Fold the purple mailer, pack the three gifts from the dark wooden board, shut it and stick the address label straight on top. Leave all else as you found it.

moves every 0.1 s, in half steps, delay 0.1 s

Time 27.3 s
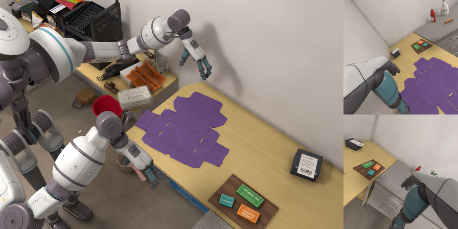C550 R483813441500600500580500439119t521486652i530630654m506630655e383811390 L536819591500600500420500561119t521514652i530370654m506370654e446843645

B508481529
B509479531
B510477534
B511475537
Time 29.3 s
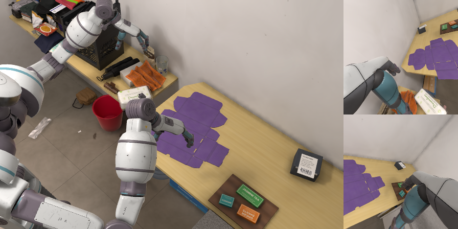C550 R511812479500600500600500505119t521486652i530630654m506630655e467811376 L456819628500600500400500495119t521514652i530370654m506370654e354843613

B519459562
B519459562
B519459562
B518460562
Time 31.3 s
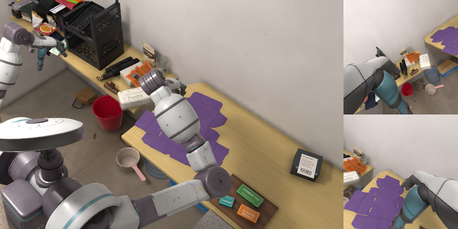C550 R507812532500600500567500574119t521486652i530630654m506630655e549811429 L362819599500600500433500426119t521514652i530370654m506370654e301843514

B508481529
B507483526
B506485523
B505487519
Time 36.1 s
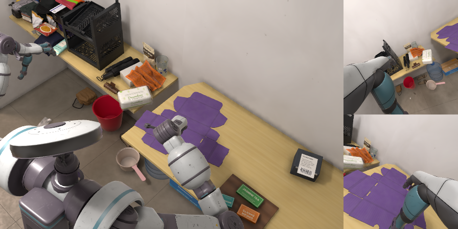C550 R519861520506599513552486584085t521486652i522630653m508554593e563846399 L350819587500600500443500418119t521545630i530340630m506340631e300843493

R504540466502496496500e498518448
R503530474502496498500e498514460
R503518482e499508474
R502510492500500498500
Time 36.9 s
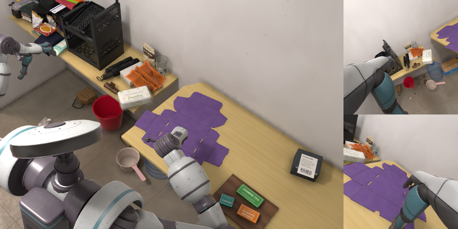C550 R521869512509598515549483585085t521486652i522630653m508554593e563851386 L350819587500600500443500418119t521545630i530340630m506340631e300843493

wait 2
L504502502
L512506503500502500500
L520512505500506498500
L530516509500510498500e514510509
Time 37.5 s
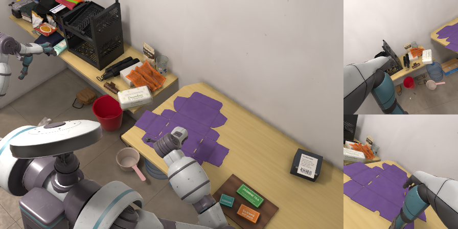C550 R521869512509598515549483585085t521486652i522630653m508554593e563851386 L351820587500600500443500418119t521545630i530340630m506340631e300843493

L543522510498512498500e521512515
L555526513498512498500e525512517
L563530515500514496500e527512517
L573532515500518496500e531514519
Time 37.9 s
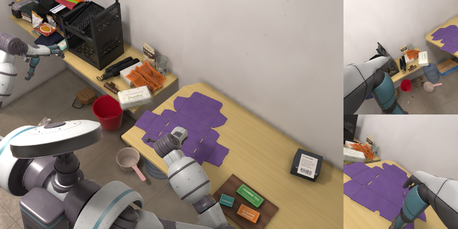C550 R521869512509598515549483585085t521486652i522630653m508554593e563851386 L359824589501600499437500423119t521545630i530340630m506340631e304845496

L585536512500520496500e535516522
L597534511500522494500e539516526
L605538511500524494500e543516528
L615538509502526494500e547516530
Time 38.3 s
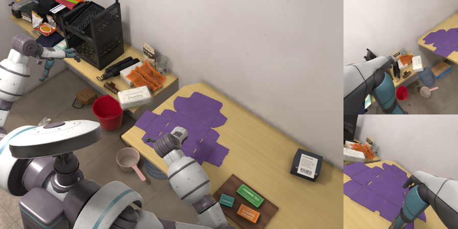C550 R521869512509598515549483585085t521486652i522630653m508554593e562851386 L376832592503600498426501432119t521545630i530340630m506340631e311848501

L624536504502528494500
L632536498504530494500
L638534493504532494500e558510535
L644534487504532494500e560506537
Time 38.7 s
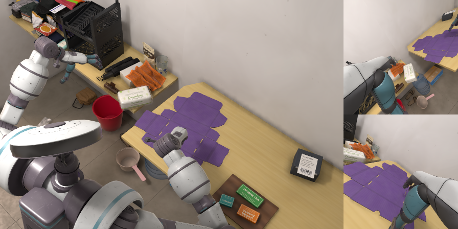C550 R521869512509598515549483585085t521486652i522630653m508554593e563851387 L402839593506600498414504449119t521545630i530340630m506340631e321850509

L645530483504532494500e562502537
L647528477506532496500e564498537
L649526469508534496500e566496537
L646526463508534496500e566494537
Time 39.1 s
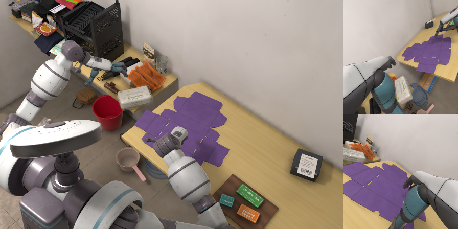C550 R521869512509598515549483585085t521486652i522630653m508554593e563851386 L432846590508600499405507470119t521545630i530340630m506340631e334850517

L644524459506534496500e564490537
L638520455508532496500e564484537
L630520452508532498500e562482533
L622522448510530498500e560478533
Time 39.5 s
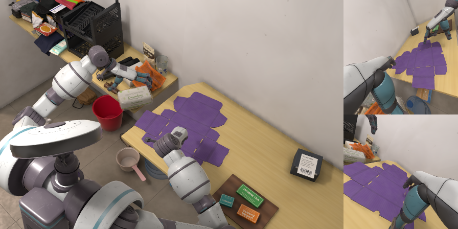C550 R521869512509598515549483585085t521486652i522630653m508554593e562851386 L462851582509600502401509495119t521545630i530340630m506340631e348847526

L614520448510528500500e558476531
L606522447510528500500e555474529
L594520449510528500500e551470528
L584522452510526500500e547470526
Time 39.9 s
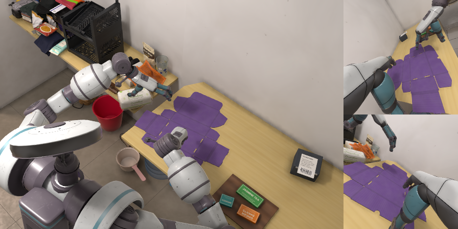C550 R521869512509598515549483585085t521486652i522630653m508554593e562851386 L486856572508599507402507517119t521545630i530340630m506340631e361842533

L574522454510522502500e545472524
L564520459508520502500e543472520
L556518463508520502500e539470518
L549518468508518502500e533472516
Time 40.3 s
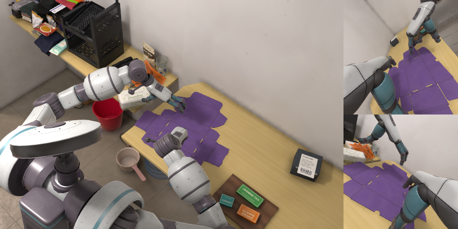C550 R521869512509598515549483585085t521486652i522630653m508554593e562851386 L502861563508599512406503533119t521545630i530340630m506340631e371835538

L539520472508514504500e529476515
R500500500 L531516478506512502500e525478511
L525510483506510502500e520480509
L519512485504508502500e516484507
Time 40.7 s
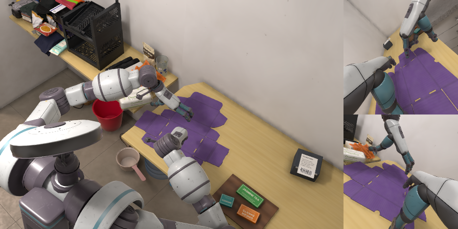C550 R521869512509598515549483585085t521486652i522630653m508554593e563851386 L511864557507598517410499544119t521545630i530340630m506340631e378830541

L513512487504506502500e512490505
L510504496502504500500e506492504
L506500498
L502502498500502500500
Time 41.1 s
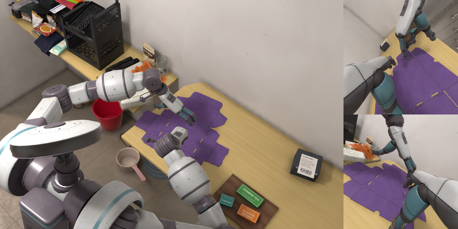C550 R521869512509598515549483585085t521486652i522630653m508554593e563851386 L515866555507598520412497548119t521545630i530340630m506340631e381827542

hold
hold
hold
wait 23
R500504498t500503501i500489502 L498510498t501496503i500503504m500503504
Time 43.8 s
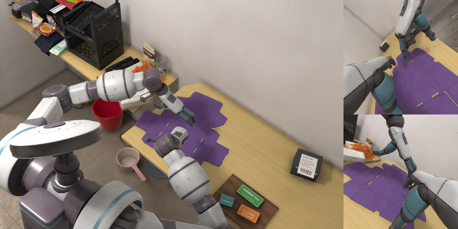C550 R521869512509598515549483585085t521486652i522630653m508554593e563851386 L515866555507598520413497549119t521545630i530340630m506340631e381827542

R500510494t500507501i500486502 L496522496t501493506i500507507m500507507
R500518494t500510501i500484501 L496530496t500490509i500510509m500510509
R500520498t500511500i500488500 L500530498t500489509i500511510m500511510
R500522500t500510500i500489500 L502530500t500489508i500511509m500511509
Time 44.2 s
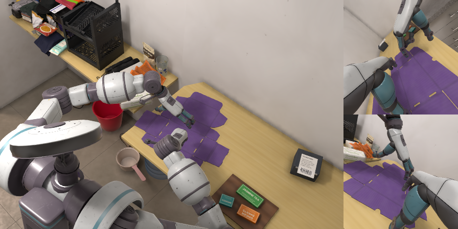C550 R521872512509598515549483585069t522495653i522614654m508554593e562851385 L514871554507598520413497549119t521537637i530348638m506348639e380829542

R500522500t500510500i500490496 L500532500t500490506i500512509m500511509
R500522500t500511500i501489490 L500530500i500512508m500512508
R500520500t500510499i502490485 L500528500t500496502i500512507m500512507
R500522500t501511494i501496492 L500526500t500498502i500512507m500512506
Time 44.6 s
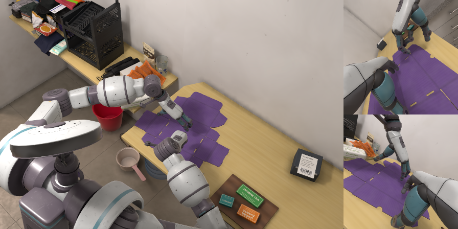C550 R521876512509599515549483585049t522507653i523599648m508554593e561853383 L514877554507598520413497549119t521525645i530362649m506361650e380832540

R500522500t502512486i501497492 L500526500t500497502i500511505m500511504
R500520500t502511483i500498496 L500524500t500495503i500504502m500504501
R500518500t501515495i502489494m500500498 L500522500t500492504i500502501m500504500
R500518500t498497503i500499498m500500499 L500518500t500490505i500502501
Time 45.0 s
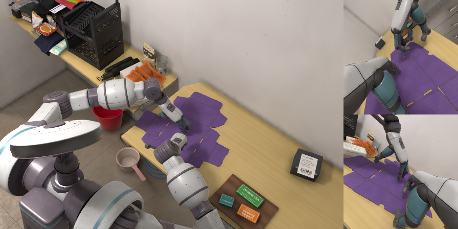C550 R521881512509599515549483585032t524522639i524594637m508554593e560854382 L514883554507598520413497549119t521521648i530372654m506372654e380834539

R500518500t500499497i500501498 L500518500t500491504m500501500
R500516500m500500501 L500516500t500488503i500511503m500505501
R500516500 L500514500t500501500i500501500m500501500
R500516500t500501496 L500514500t500501500
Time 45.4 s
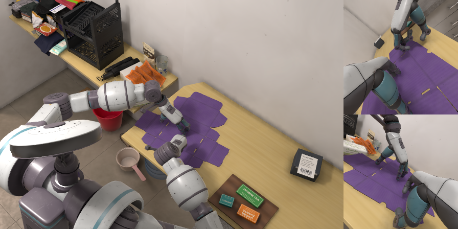C550 R521884512509598515549483585030t524523636i524593635m508554593e559856381 L514886554507598520413497549111t521508653i530378656m506376655e380835538

R500516500 L500516500t500501500
R500514500e502498496 L500516500m500499500
R500512500 L500518500
R502512500 L500522500
